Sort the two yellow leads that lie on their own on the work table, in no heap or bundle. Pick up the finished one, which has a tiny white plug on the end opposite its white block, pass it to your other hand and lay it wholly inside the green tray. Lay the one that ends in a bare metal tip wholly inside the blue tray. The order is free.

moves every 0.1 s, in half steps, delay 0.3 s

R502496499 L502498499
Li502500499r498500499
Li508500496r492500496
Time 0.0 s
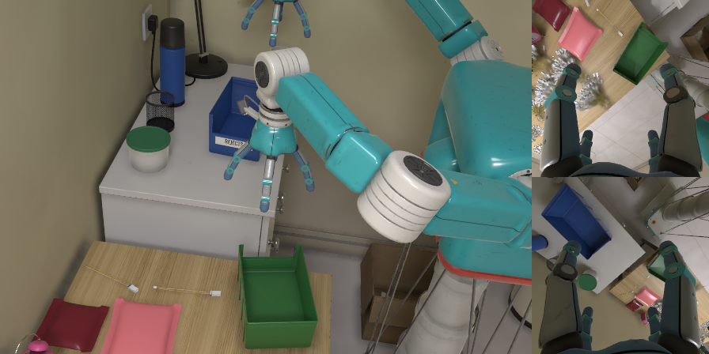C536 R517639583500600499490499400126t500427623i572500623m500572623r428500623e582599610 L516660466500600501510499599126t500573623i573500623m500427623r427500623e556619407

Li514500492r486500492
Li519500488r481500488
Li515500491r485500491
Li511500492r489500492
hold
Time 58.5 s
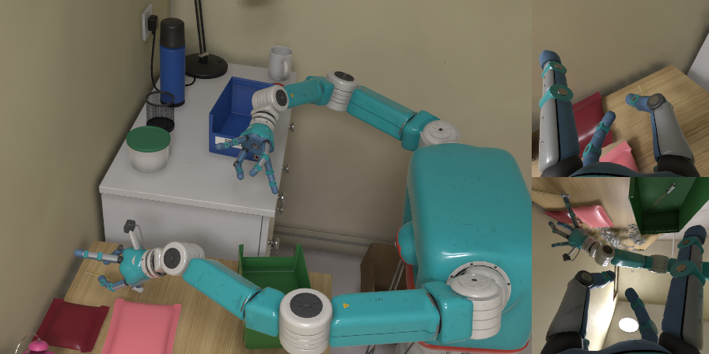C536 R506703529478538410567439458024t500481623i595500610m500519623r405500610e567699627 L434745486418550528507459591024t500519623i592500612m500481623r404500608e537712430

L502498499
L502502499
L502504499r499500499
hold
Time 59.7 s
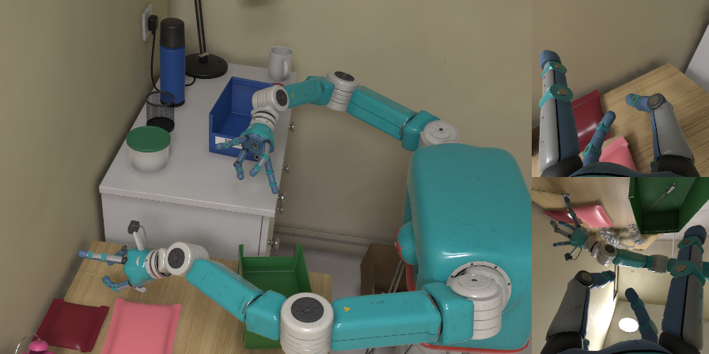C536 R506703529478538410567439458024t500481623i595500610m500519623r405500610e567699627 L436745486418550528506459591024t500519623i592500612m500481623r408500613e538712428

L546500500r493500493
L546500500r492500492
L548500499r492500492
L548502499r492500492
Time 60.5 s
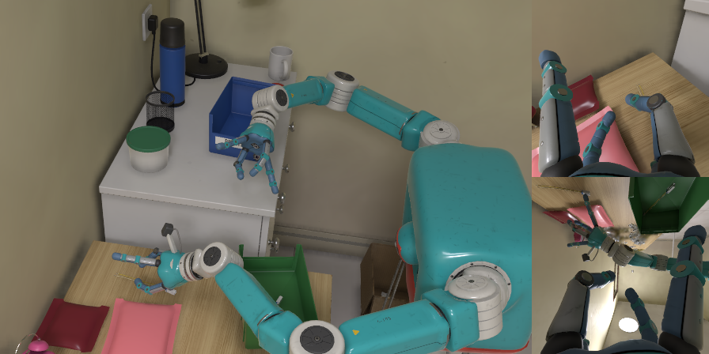C536 R506703529478538410567439458024t500481623i595500610m500519623r405500610e567699627 L454745486418549528507459591024t500519623i592500612m500481623r407500611e541714414

L529502500r492500490
L518502499r491500489
L510502499r491500489
Li504500497r490500487
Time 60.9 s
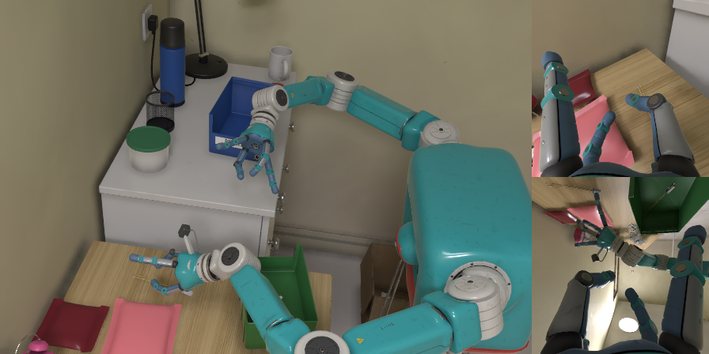C536 R506703529478538410567439458024t500481623i595500610m500519623r405500610e567699627 L462745486418550528507459591024t500519623i591500613m500481623r405500610e543715409

L504504499r491500488
Lr492500489
Li503500497r494500490
L502498499500500500500i503500497r495500491
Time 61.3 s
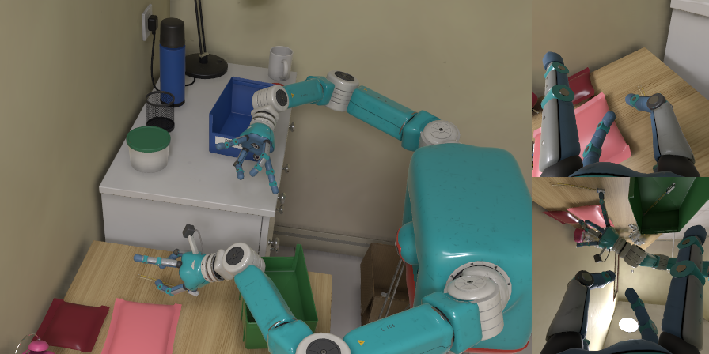C536 R506703529478538410567439458024t500481623i595500610m500519623r405500610e567699627 L464745486418550528506459591024t500519623i591500613m500481623r400500604e544715408

L502494501498502499500i503500497r495500492
L501486504493504496500r496500493
L502484508486510487500r503500503
L503488512481516476500r506500507
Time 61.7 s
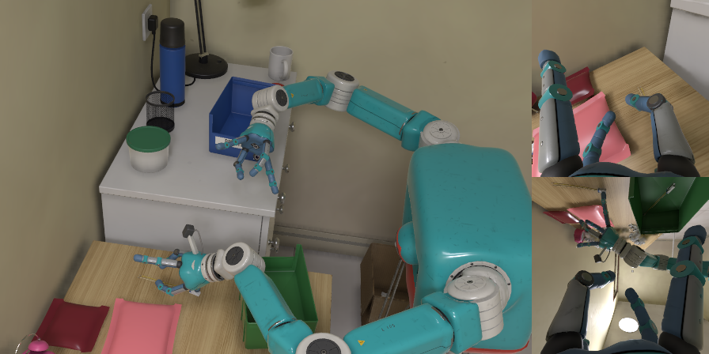C536 R506703529478538410567439458024t500481623i595500610m500519623r405500610e567699627 L465745486419551529506459591024t500519623i593500612m500481623r396500600e544715408

L506498515477518469500
L512506520474520468500r503500504
L518512520474522466500r503500503
L521518517474522466500r502500502
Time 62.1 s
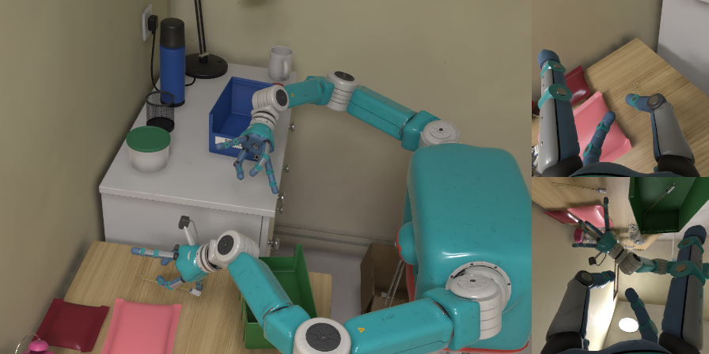C536 R506703529478538410567439458024t500481623i595500610m500519623r405500610e567699627 L465743488429564529510468594024t500519623i593500611m500481623r400500605e542708411

L525524514474522466500
L530528512474522466500
L532528512476520465500
L532530512476520467500
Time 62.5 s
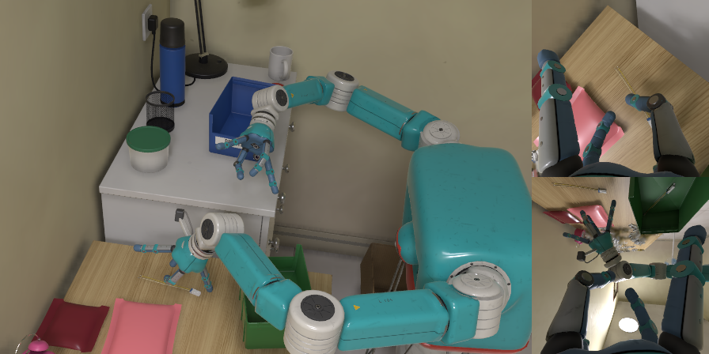C536 R506703529478538410567439458024t500481623i595500610m500519623r405500610e567699627 L468747491449582524518483597024t500519623i593500611m500481623r403500608e539702420

L528528511478518473500
L523522508481514478500
L518514505487510485500
L511508503493506490500
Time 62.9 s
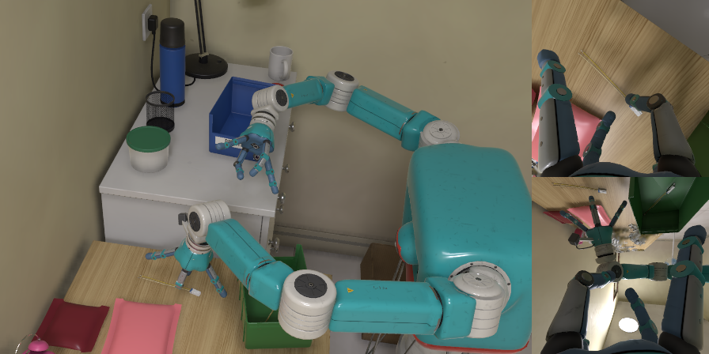C536 R506703529478538410567439458024t500481623i595500610m500519623r405500610e567699627 L476755493475596513531495595024t500519623i593500611m500481623r404500608e537702432

L507504502496502495500
hold
hold
L502496499500500500500
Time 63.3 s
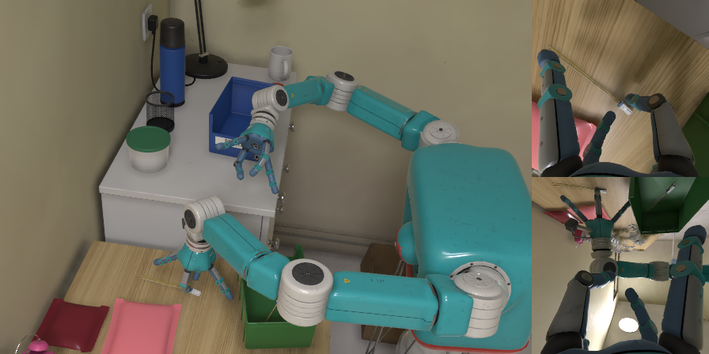C536 R506703529478538410567439458024t500481623i595500610m500519623r405500610e567699627 L480759495489599504538500592024t500519623i593500611m500481623r404500608e536703441

L501498498499500498500
L503500497499498496500
L505502495498498494500
L507504494498498492500
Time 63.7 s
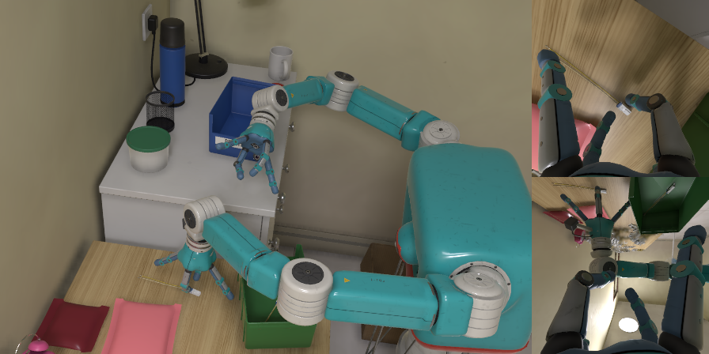C536 R506703529478538410567439458024t500481623i595500610m500519623r405500610e567699627 L480760495489599504538501592024t500519623i593500611m500481623r404500608e536704441

L507504494498498492500
L505504496498498494500
L503504497499498496500
L503506497
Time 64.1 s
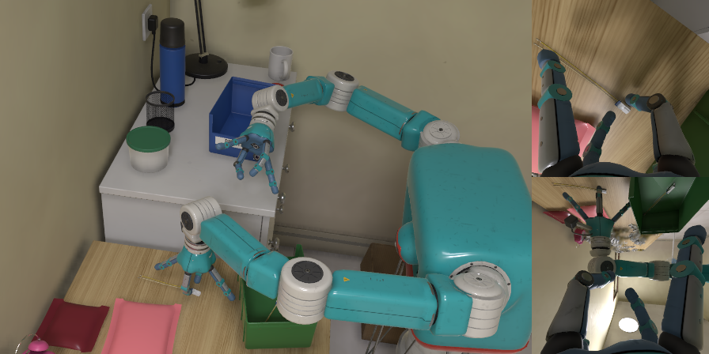C536 R506703529478538410567439458024t500481623i595500610m500519623r405500610e567699627 L481761494494600502537500593024t500519623i593500611m500481623r404500608e536704442

L502508499
L502510499
L502510499
L502496499
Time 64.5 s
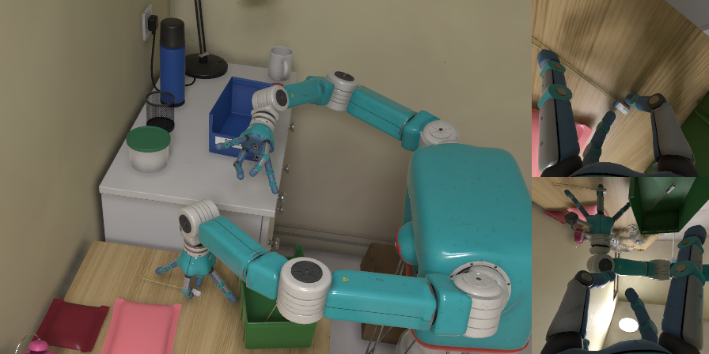C536 R506703529478538410567439458024t500481623i595500610m500519623r405500610e567699627 L481763493497600501536500593024t500519623i593500611m500481623r404500608e536705443

hold
hold
hold
hold
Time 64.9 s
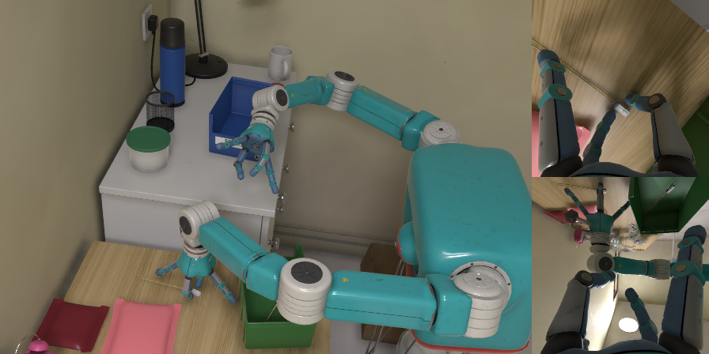C536 R506703529478538410567439458024t500481623i595500610m500519623r405500610e567699627 L481763493497600501536500593024t500519623i593500611m500481623r404500608e536706443

hold
L501500498
L501502496t500496500m500504500
Lt500495500m500505500
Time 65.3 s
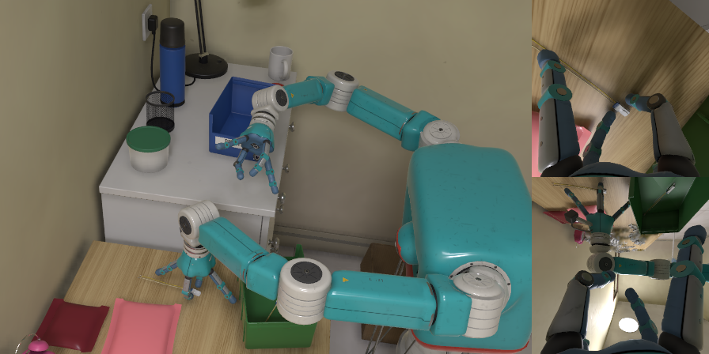C536 R506703529478538410567439458024t500481623i595500610m500519623r405500610e567699627 L481763493497600501536500593024t500519623i593500611m500481623r404500608e536706443

hold
Lt500495500m500505500
Lt500495500m500505500
Lm500505500
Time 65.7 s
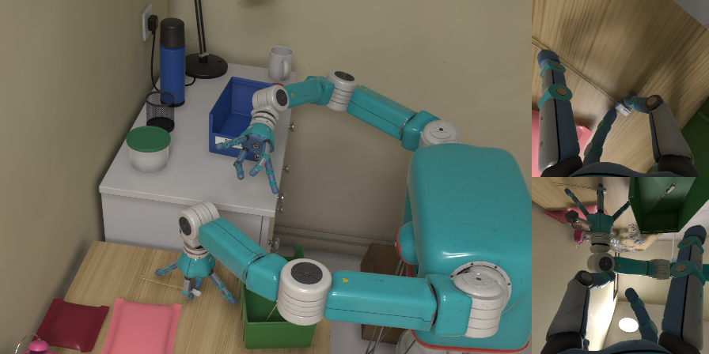C536 R506703529478538410567439458024t500481623i595500610m500519623r405500610e567699627 L481763493497600502536500593018t500515623i593500611m500484623r404500608e536706443

Lt500495500m500505500
Lt500497500m500503500
Lt500497498m500505497
Lt500494496i501500500m500510494r503500502
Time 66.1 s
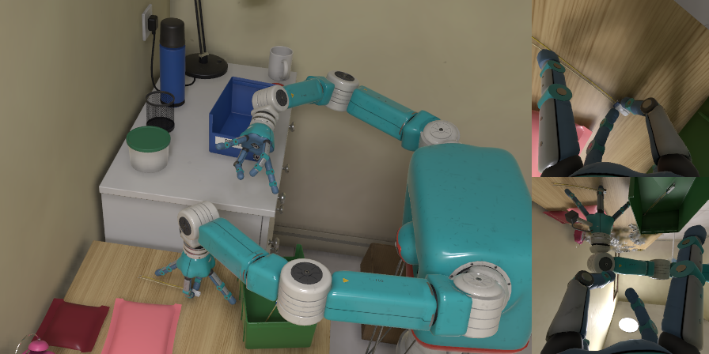C536 R506703529478538410567439458024t500481623i595500610m500519623r405500610e567699627 L481763493497600501536500593009t500511623i593500611m500488623r404500608e536706443

Lt500491494i497500502m500514491r506500505
L502496499t500492495i495500504m500512493
L502486499i495500504m500512493r505500504
L500470500t500492496i495500504r505500504
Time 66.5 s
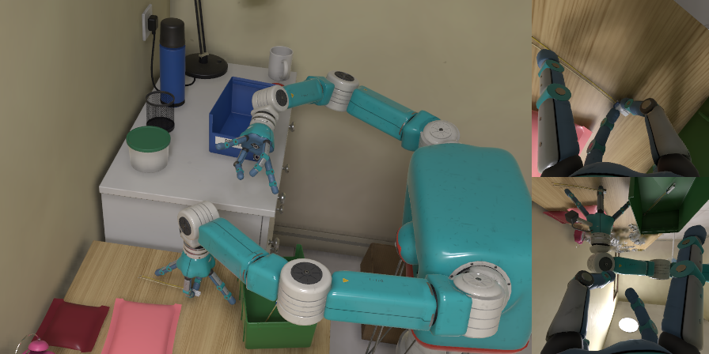C536 R506703529478538410567439458024t500481623i595500610m500519623r405500610e567699627 L481763493497600501536500593006t500510623i593500611m500490623r405500610e536706443

L502456501i494500504m500512494r505500504
L502456501i496500503r506500504
L502466499
L500480500i498500501r503500502
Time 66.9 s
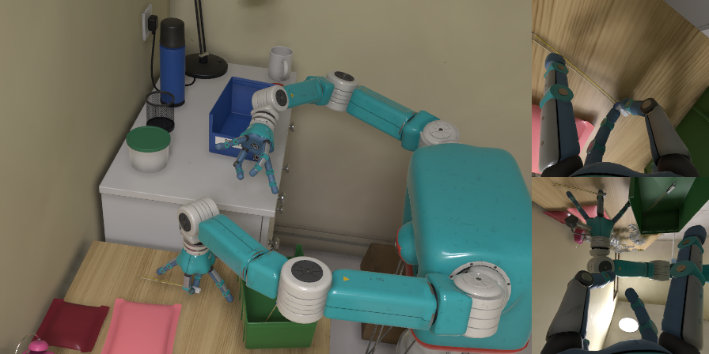C536 R506703529478538410567439458024t500481623i595500610m500519623r405500610e567699627 L481760493497600501536500593006t500509623i588500616m500490622r411500615e536704443

Li499500500r503500502
hold
L502498499i498500501r502500501
L502496499i495500503
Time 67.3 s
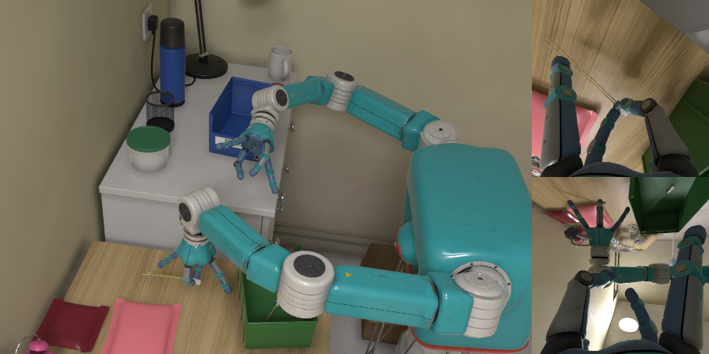C536 R506703529478538410567439458024t500481623i595500610m500519623r405500610e567699627 L481754493497600501536500593006t500509623i584500618m500490623r416500618e536701443

L502486499
L502472499r501500501
L504450501
R502496499 L509432502502498499500
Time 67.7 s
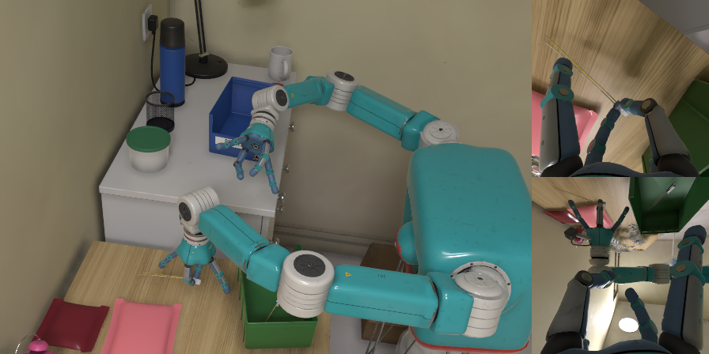C536 R506703529478538410567439458024t500481623i595500610m500519623r405500610e567699627 L481754493497600501536500593006t500509623i581500620m500490623r419500619e536701443

R503492495499504498500 L513426501516490498500t500491495r498500498
R504486491501508496500 L517430501531480498500
R503476481504516491500 L519428501539476498500
R503468472504526486500 L524422504543476496500
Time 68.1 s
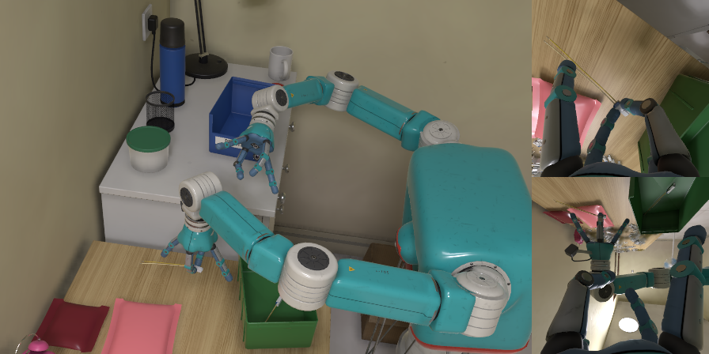C536 R506703529478538410567439458024t500481623i595500610m500519623r405500610e567699627 L482742493497600503535498594006t500509623i578500621m500490623r419500620e537696443

R501466465503532482500 L526418503543476496500
R496470455503534481500 L526418503543476496500
R489482447503526487500 L526422505543476496500
R484496442502516493500 L524426504539476498500
